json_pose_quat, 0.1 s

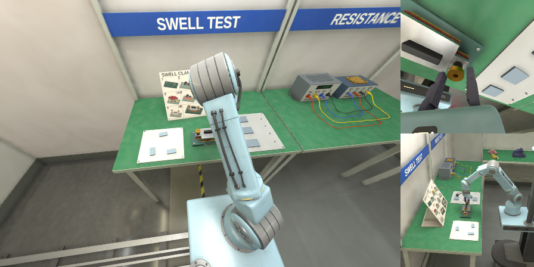R 524 -18 79, 1 0 -100, 68 -73 0, 40. Base. Head -8 50. Camera 17 174 635, 64 -9 -76, -13 -99 0
{"arm": {"position": [0.524, -0.018, 0.079], "rotation": [0.000, -0.931, -0.364, -0.004], "gripper": 0.040}, "base": [0.000, 0.000, 0.000], "head": [-0.134, 0.868]}

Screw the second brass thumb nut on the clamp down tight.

{"arm": {"position": [0.529, -0.009, 0.079], "rotation": [0.001, -0.817, -0.576, -0.004]}}
